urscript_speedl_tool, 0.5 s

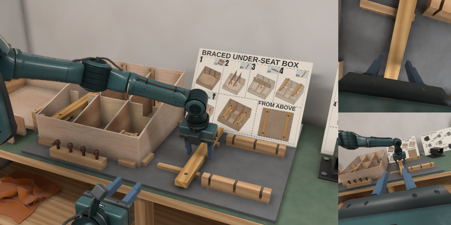R -90 541 724, 41 0 91, 91 0 -41, 40. L 104 673 1079, 10 97 23, 91 0 -41, 60. Base. Camera 723, 0 44 90, 100 -1 0

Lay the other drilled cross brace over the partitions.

speedl(in_tool([0.000, 0.000, 0.000, 0.00, 0.00, 0.00]), a=5) # right
rq_move(163) # right
speedl(in_tool([-0.004, 0.000, 0.016, 0.00, 0.00, 0.00]), a=5) # left
rq_move(208) # left
set_base([0.000, 0.000, 0.000])
